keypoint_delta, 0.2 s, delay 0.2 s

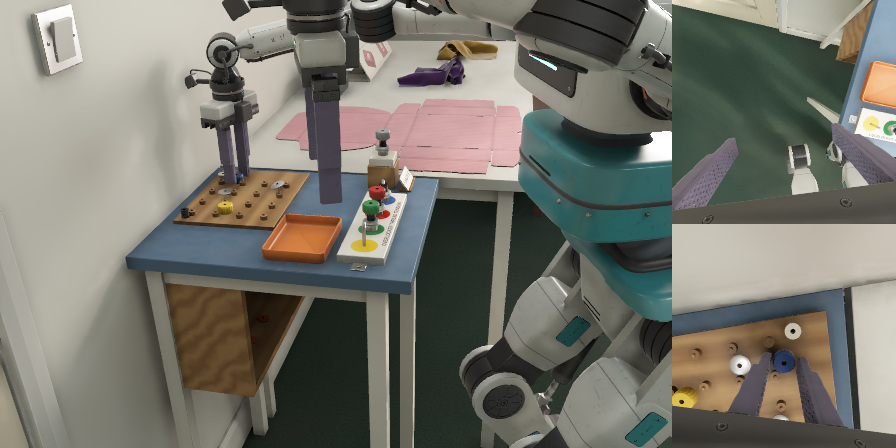R -232 535 1323, 0 100 0, 51 0 86, 35. L -27 303 754, 0 100 0, -12 0 99, 128. Base. Camera 561, -2 45 89, 100 4 0

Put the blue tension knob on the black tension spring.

R500496500508499513492499487 B500500500
